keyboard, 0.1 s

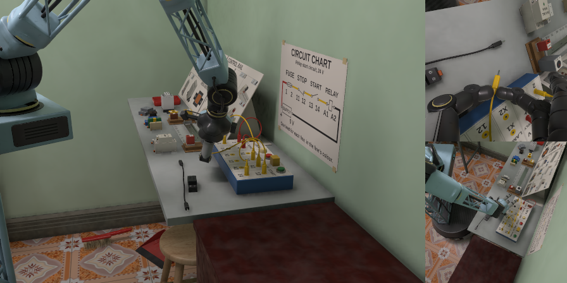R -15 502 1300, -15 86 48, 24 -44 87, 3, tips 0 -16 159, 30 104 172, 0 10 160, -30 106 171. Camera 565, 0 34 94, 100 0 0

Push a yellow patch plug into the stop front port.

> r1 x3 index 0 -2 1
